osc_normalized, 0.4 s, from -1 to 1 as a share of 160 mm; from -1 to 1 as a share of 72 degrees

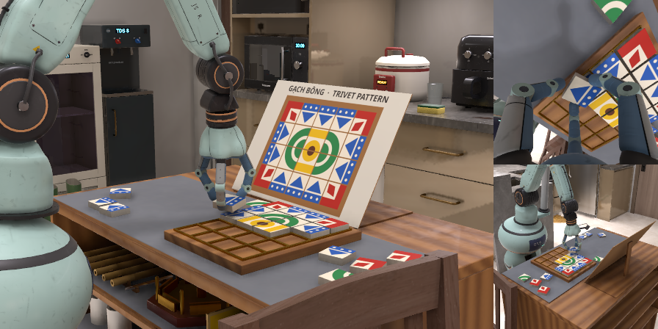R 387 -6 71, 9 7 -99, 30 -95 -4, 46, tips 0 -27 145, 30 14 146, -30 14 146. Base. Camera -385 -1038 418, 61 76 -21, 78 -63 0

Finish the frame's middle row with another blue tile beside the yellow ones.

[0.030, -0.617, -0.001, 0.035, -0.020, -0.144, 0.56, 0.000, 0.000, 0.000, 0.000, 0.000, 0.000, 0.000, 0.000, 0.000, 0.000, 0.000, 0.000]
